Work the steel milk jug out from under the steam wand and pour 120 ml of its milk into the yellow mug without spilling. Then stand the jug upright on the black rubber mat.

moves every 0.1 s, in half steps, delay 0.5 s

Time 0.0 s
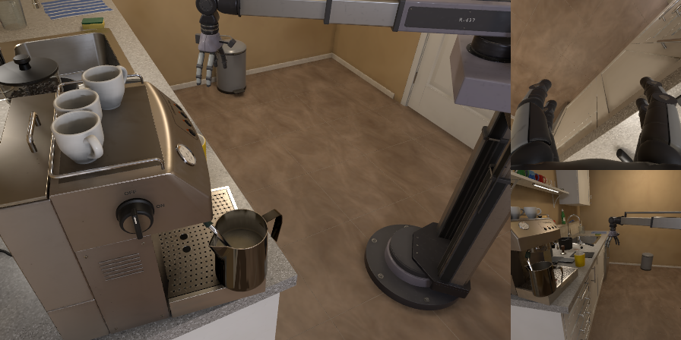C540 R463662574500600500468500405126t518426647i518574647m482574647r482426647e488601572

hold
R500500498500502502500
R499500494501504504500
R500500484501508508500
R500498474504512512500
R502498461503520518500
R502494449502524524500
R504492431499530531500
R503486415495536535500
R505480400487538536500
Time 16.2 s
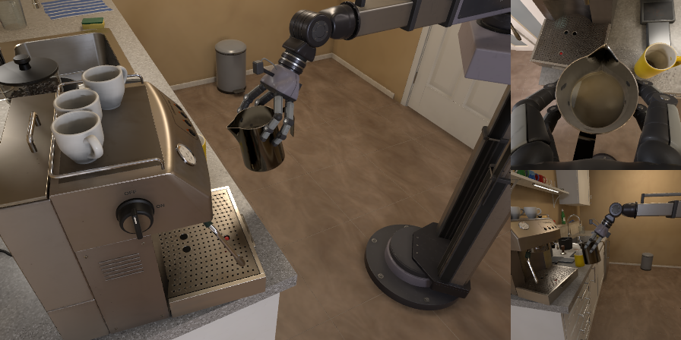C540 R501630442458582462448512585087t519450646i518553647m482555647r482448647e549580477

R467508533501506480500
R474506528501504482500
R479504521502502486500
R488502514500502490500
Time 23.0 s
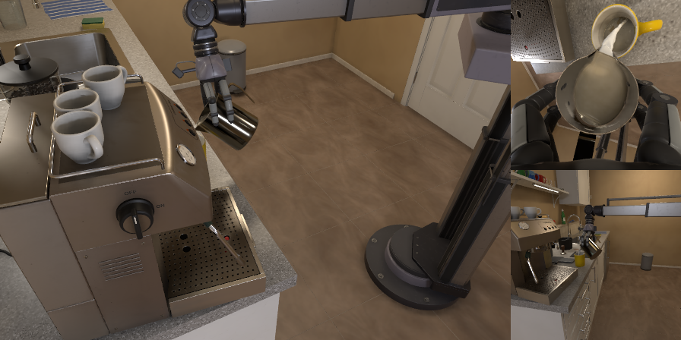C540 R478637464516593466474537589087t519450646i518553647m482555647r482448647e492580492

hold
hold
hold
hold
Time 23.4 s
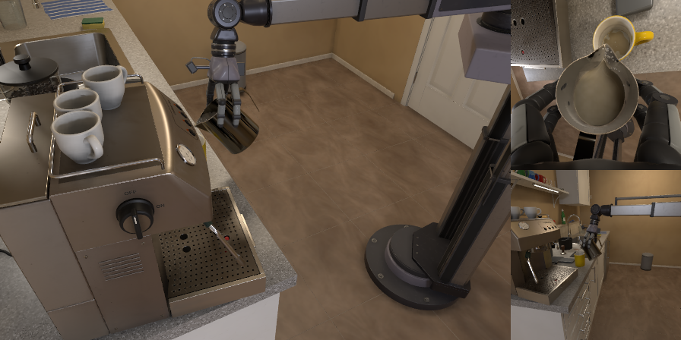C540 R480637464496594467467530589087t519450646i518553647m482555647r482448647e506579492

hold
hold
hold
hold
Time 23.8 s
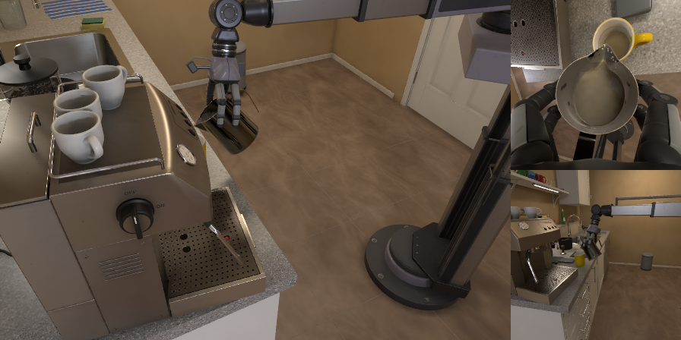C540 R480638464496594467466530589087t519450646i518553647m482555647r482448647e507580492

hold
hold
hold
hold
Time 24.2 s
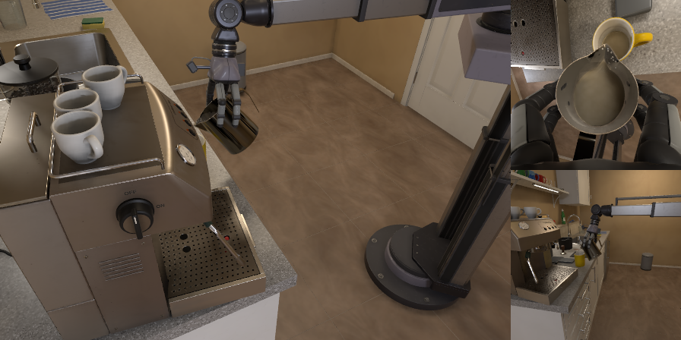C540 R480638464496594467466530589087t519450646i518553647m482555647r482448647e507580492

hold
hold
hold
hold
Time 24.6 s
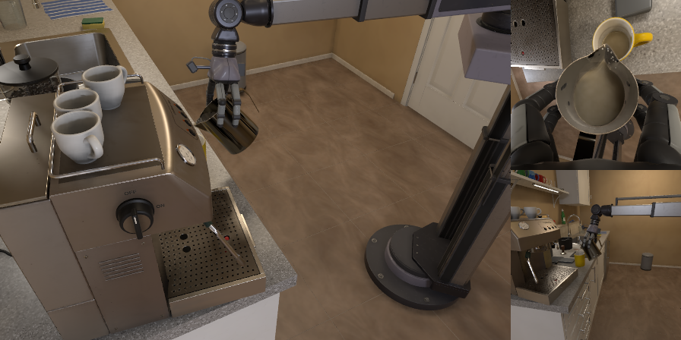C540 R480638464496594467466530589087t519450646i518553647m482555647r482448647e507580492

hold
hold
R502498500500500498500
R500498500499500492500
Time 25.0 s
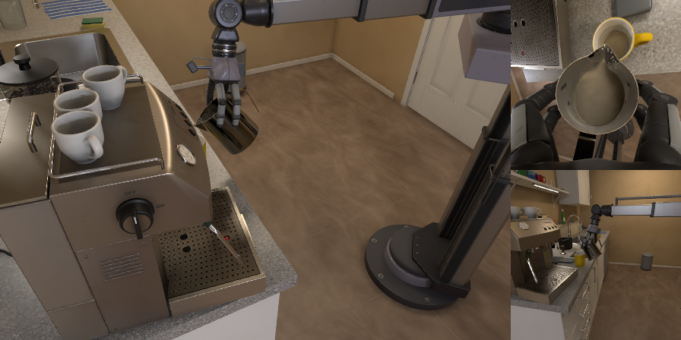C540 R480638464496594467466530589087t519450646i518553647m482555647r482448647e507580492

R498500500500500486500
R494500501501500482500
R492498501501500480500
R492496501499500480500
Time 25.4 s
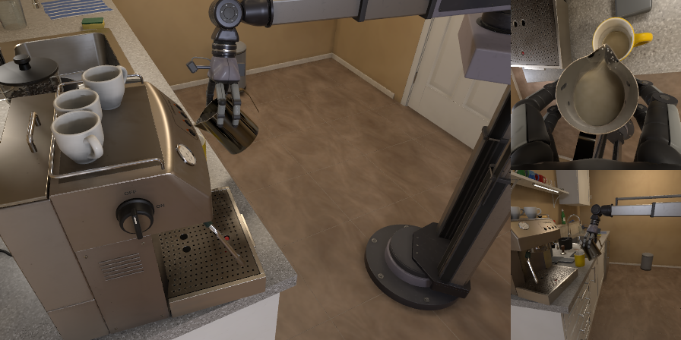C540 R480638464496594467466530589087t519450646i518553647m482555647r482448647e506580492

R494494501499500482500
R496494501500500484500
R498496500500500488500
R498496502500500490500
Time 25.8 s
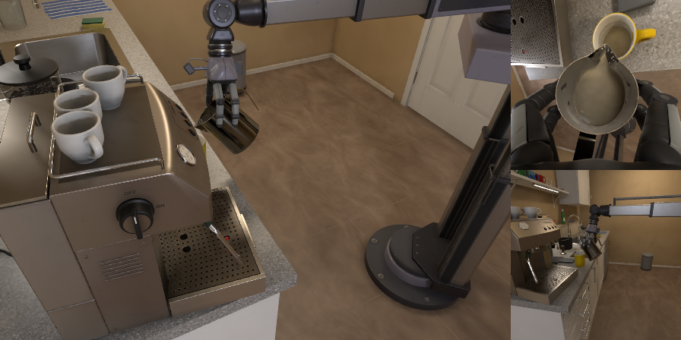C540 R480638464503594467469533589087t519450646i518553647m482555647r482448647e502580492

R498496502500500490500
R496496501498500490500
R496496501499500492500
R496496503501500494500
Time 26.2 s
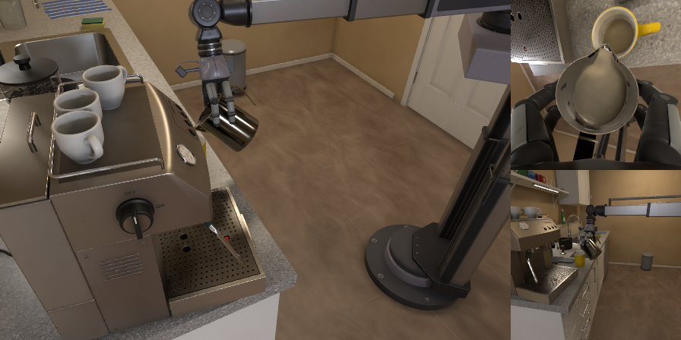C540 R478637464515593466474537589087t519450646i518553647m482555647r482448647e493580492

R500496502502500498500
R504500501501500504500
R506504501500500512500
R508506501499500518500
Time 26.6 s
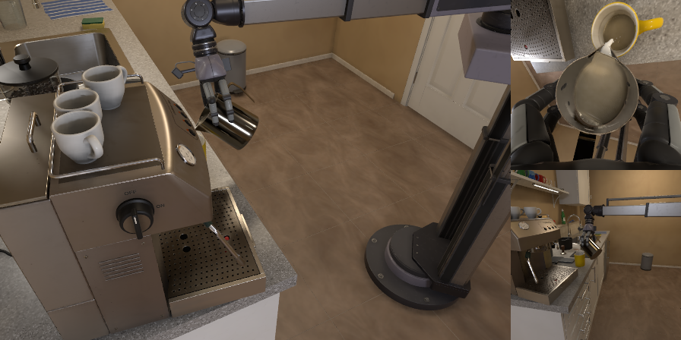C540 R478636464521592466476538589087t519450646i518553647m482555647r482448647e489580492

R512506500500500524500
R514504500501500530500
R514500500501500532500
R508498501499500522500
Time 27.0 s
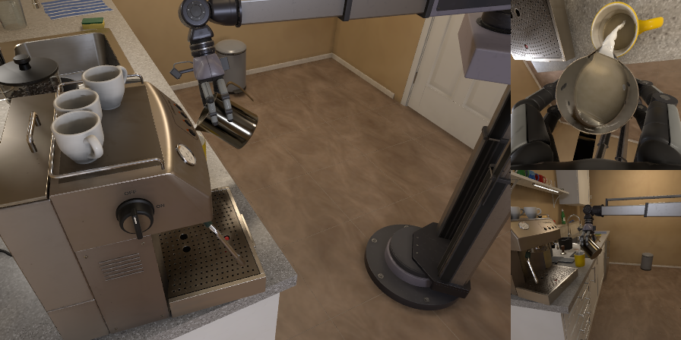C540 R478636464520592467476538589087t519450646i518553647m482555647r482448647e491580492

hold
R498500500500500500500
hold
hold
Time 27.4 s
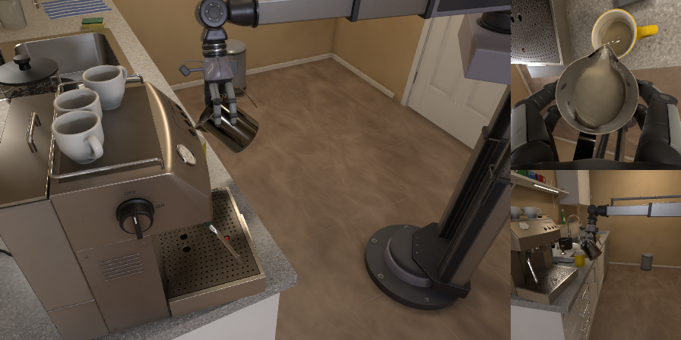C540 R479638464505594467470533589087t519450646i518553647m482555647r482448647e500580492

hold
hold
hold
hold
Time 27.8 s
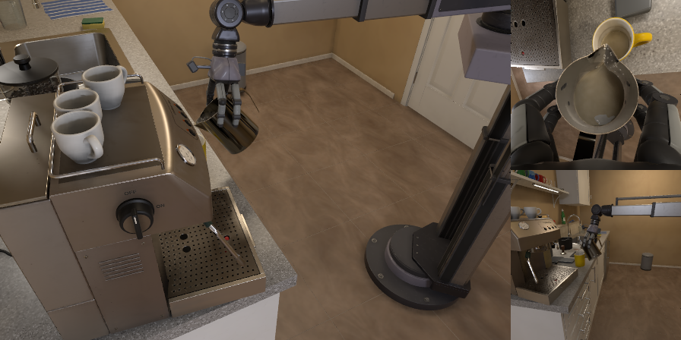C540 R480638464495594467466530589087t519450646i518553647m482555647r482448647e507580492

hold
hold
hold
hold
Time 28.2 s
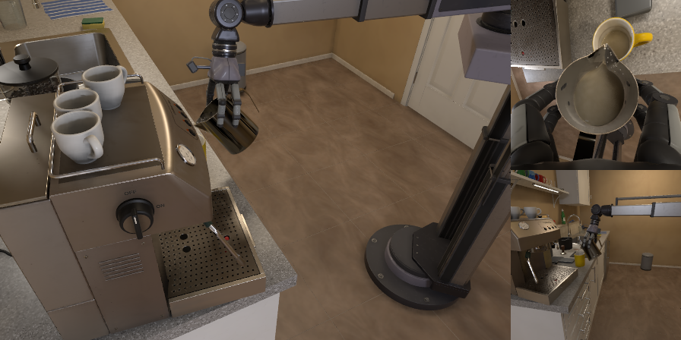C540 R480638464495594467466530589087t519450646i518553647m482555647r482448647e507580492

hold
hold
hold
hold
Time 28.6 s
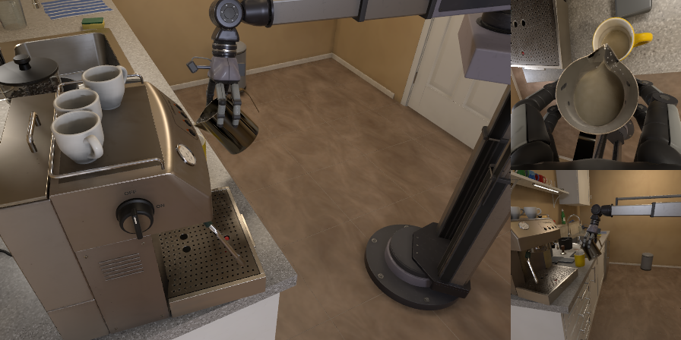C540 R480638464495594467466530589087t519450646i518553647m482555647r482448647e507580492

Ri501453490m501452491r501545491
hold
R502500502500500500500
R506498501501500506500
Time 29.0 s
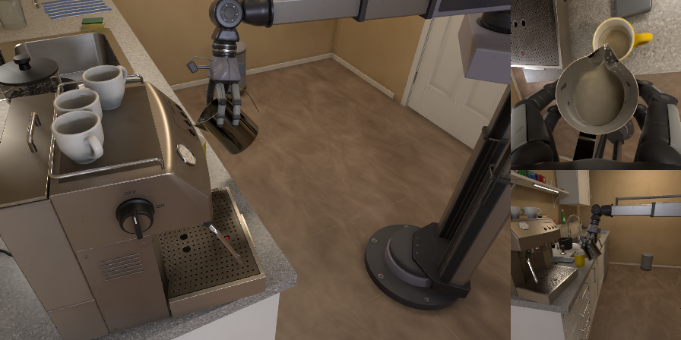C540 R480638464495594467466530589087t519450646i518553647m482555647r482448647e507580492

R510496500500500514500
R516492500500500524500
R518488501501500532500
R521484503501500534500
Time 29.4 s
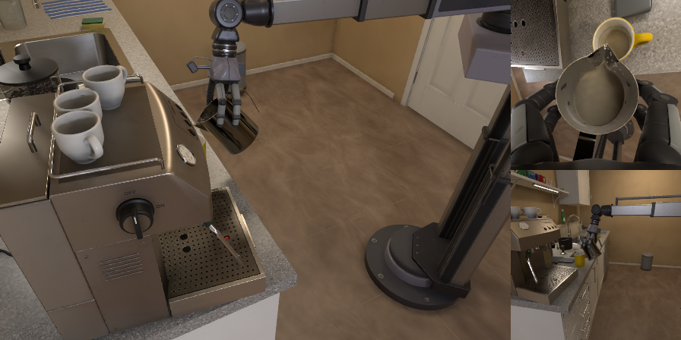C540 R480638464495594467466530589087t519450646i518553647m482555647r482448647e507580492

R515480506499500535500
R508474511499502536500
R498470516501504536500
R487468520501504536500
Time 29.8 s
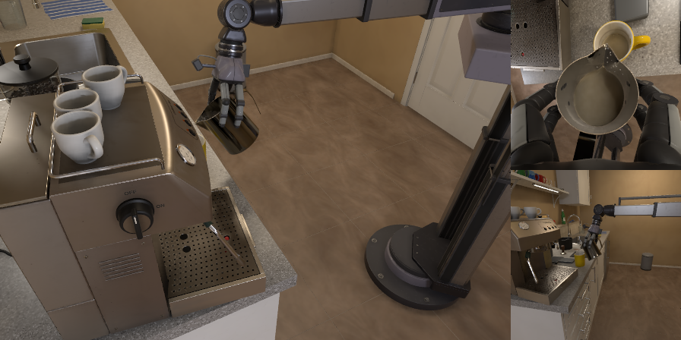C540 R481637464486593467464527589087t519450646i518553647m482555647r482448647e514580493

R473466524501506534500
R460468532501508530500
R451468538502508526500
R438474542501508520500
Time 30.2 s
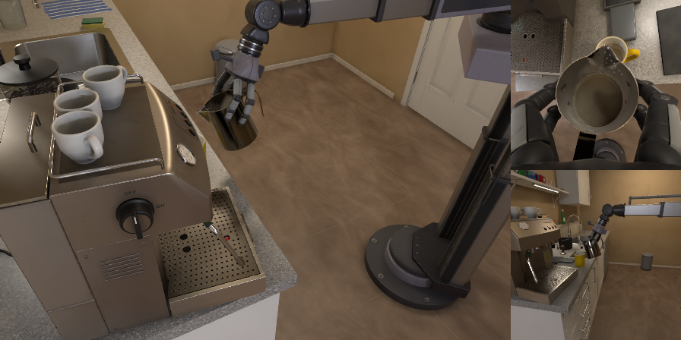C540 R483632466460585467458515590087t519450646i518553647m482555647r482448647e533579495

R428480545500510516500
R417486551502512510500
R411490556501512506500
R407494557501512504500
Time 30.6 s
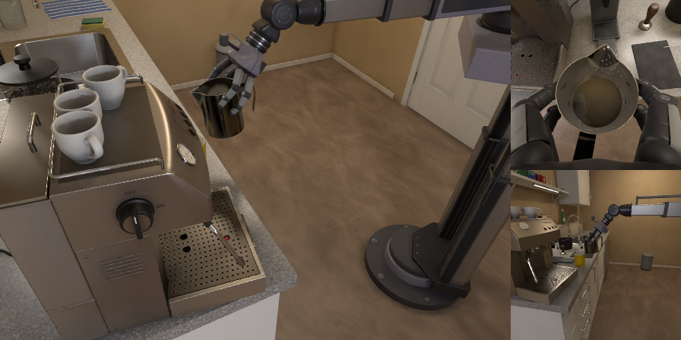C540 R478626470442576470460506591087t519450646i518553647m482555647r482448647e537580497

R409496556500512502500
R413498556500512500500
R421498552500512500500
R430498547500510500500
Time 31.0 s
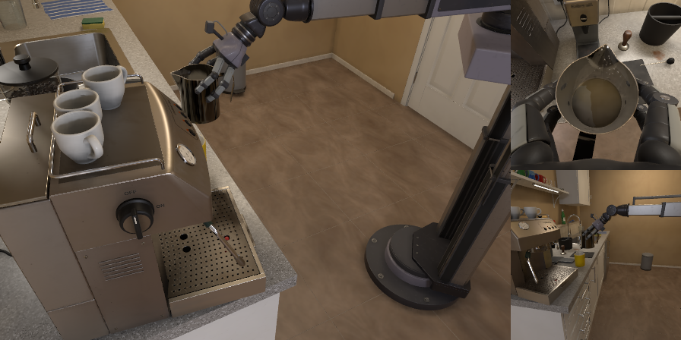C540 R460622481431568475466500594087t519450646i518553647m482555647r482448647e525580504

R442498541500508500500
R451498536500508500500
R460498530502508500500
R469498525
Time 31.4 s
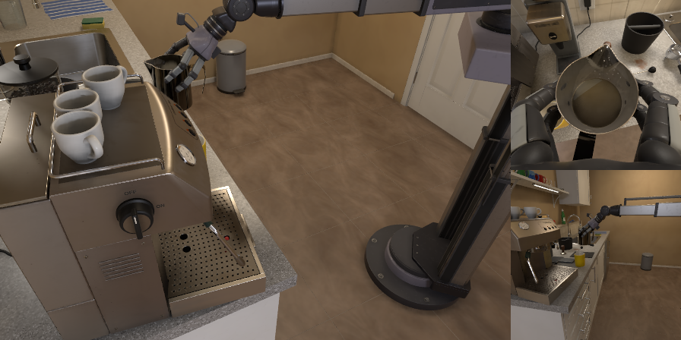C540 R441621493429568481474500597087t519450646i518553647m482555647r482448647e508580511

R477496520500504502500
R488496512
R493498505
hold
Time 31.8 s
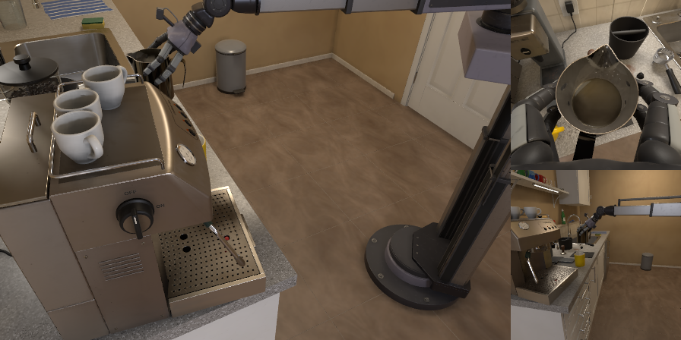C540 R429621501428568485480500598087t519450646i518553647m482555647r482448647e497580515

Ri501453491m501452492r501545492
hold
hold
R502500500
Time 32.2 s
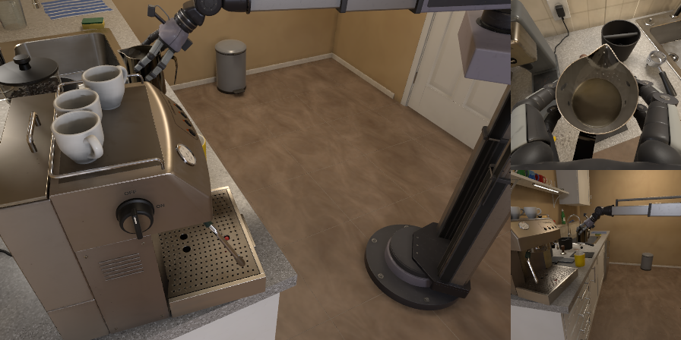C540 R425621504427567487483500598087t519450646i518553647m482555647r482448647e494580516

R502508502i501453491m501452492r501545492e504512499
R502522502i501453491m501452492r501545492e502526500
R502536500i501453491m501452492r501545492e500538500
R502550500i501453491m501452492r501545492e498544498
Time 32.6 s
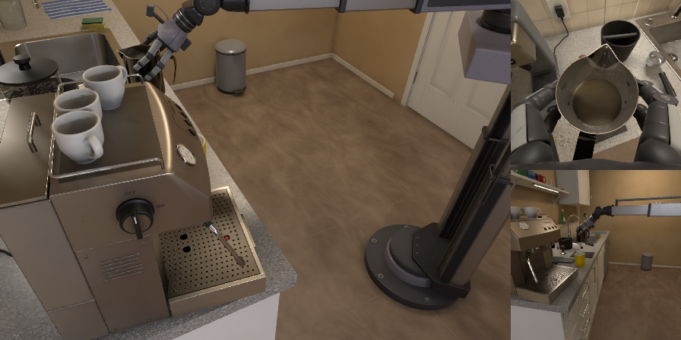C540 R424621504427567487483500598087t519450646i518553647m482555647r482448647e494580516

R502556500i501453491m501452492r501545492e496546499
R502554500i501453491m501452492r501545492e496546499
R502552500i501453491m501452492r501545492e498546498
R502550500i501453491m501452492r501545492e500546500
